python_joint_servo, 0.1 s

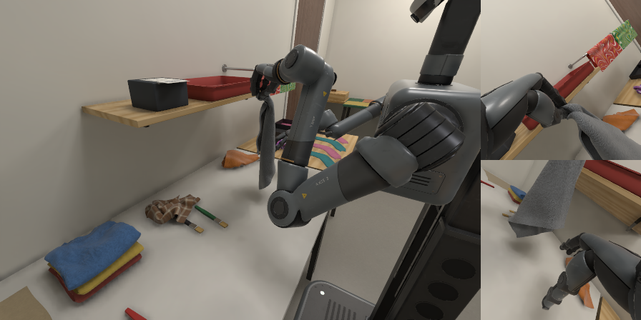R joints -16 89 -21 142 13 -20 55, 441 -184 930, 27 19 -94, 77 54 33, 96, tips 17 -13 122, 29 106 123, 6 107 124, -18 107 121. L joints 36 12 -22 143 15 -93 23, 486 17 1210, 51 -32 -80, -68 42 -60, 0, tips 15 -36 123, 24 -52 125, 6 -51 125, -13 -47 121. Torso joints 646. Base. Camera 161 689 1317, 46 -77 -43, -85 -52 2
right.servo_j([-0.277, 1.549, -0.361, 2.479, 0.222, -0.357, 0.966])
right.gripper.move(0.096)
right.move_thumb(0.017, -0.013, 0.122)
right.move_index(0.029, 0.106, 0.123)
right.move_middle(0.006, 0.107, 0.124)
right.move_ring(-0.018, 0.107, 0.121)
left.servo_j([0.630, 0.214, -0.380, 2.504, 0.265, -1.628, 0.402])
left.gripper.move(0.000)
left.move_thumb(0.015, -0.036, 0.123)
left.move_index(0.024, -0.052, 0.125)
left.move_middle(0.006, -0.051, 0.125)
left.move_ring(-0.013, -0.047, 0.121)
torso.move(0.646)
base.move(0.000, 0.000, 0.000)

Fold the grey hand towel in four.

right.servo_j([-0.281, 1.550, -0.358, 2.478, 0.222, -0.355, 0.967])
right.move_thumb(0.017, -0.013, 0.121)
right.move_index(0.029, 0.106, 0.124)
left.servo_j([0.676, 0.238, -0.362, 2.500, 0.306, -1.640, 0.430])
left.move_thumb(0.022, -0.076, 0.101)
left.move_index(0.022, -0.024, 0.111)
left.move_middle(0.006, -0.037, 0.117)
